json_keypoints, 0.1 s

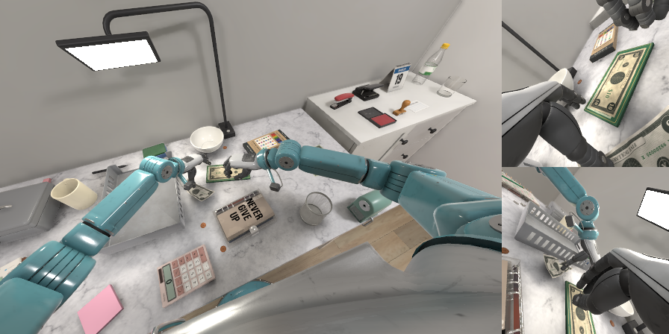R 495 -86 92, 22 31 -93, 52 76 38, 10, tips 15 35 124, 21 59 126, 4 60 126. L 601 26 20, 10 -9 -99, -73 67 -13, 96, tips 15 11 123, 22 -105 125, 4 -106 125. Base. Head -20 52. Camera 145 -26 588, 58 -21 -79, -34 -94 0
{"right": {"points": [468.7, -123.4, 202.8, 486.6, -97.6, 86.0, 502.4, -74.6, 97.4], "thumb": [15.0, 34.5, 124.4], "index": [20.9, 59.3, 125.6], "middle": [3.6, 59.9, 125.8]}, "left": {"points": [589.2, 37.1, 138.8, 558.9, 65.2, 12.1, 643.6, -12.5, 27.7], "thumb": [15.4, 11.1, 122.6], "index": [21.6, -104.7, 124.6], "middle": [3.8, -106.2, 125.1]}, "base": [0.0, 0.0, 0.000], "head": [-0.350, 0.907]}

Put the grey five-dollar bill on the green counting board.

{"right": {"points": [468.7, -123.3, 202.8, 486.6, -97.7, 85.9, 502.5, -74.5, 97.4], "thumb": [14.5, 33.9, 124.5], "index": [20.9, 59.2, 125.6], "middle": [3.7, 60.0, 125.8]}, "left": {"points": [589.2, 37.2, 138.7, 559.0, 65.2, 12.0, 643.7, -12.4, 27.7], "thumb": [15.4, 9.1, 122.6], "index": [21.5, -105.7, 124.5], "middle": [3.9, -105.9, 124.7]}, "base": [0.0, -0.1, 0.000]}
